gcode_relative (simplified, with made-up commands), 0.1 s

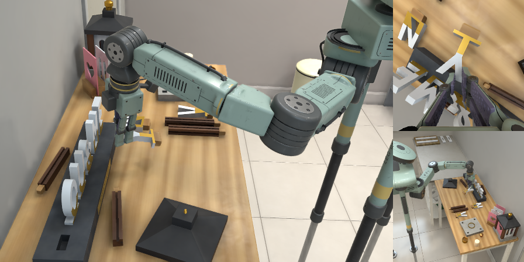R 777 98 901, 8 -13 -99, -56 82 -15, 12. Base. Camera 673 947 1489, -7 -83 -55, -100 4 7

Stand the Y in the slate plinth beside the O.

G91 G1 X3.7 Y17.5 Z8.2 A-0.2 B-4.1 C-0.7 S0.0
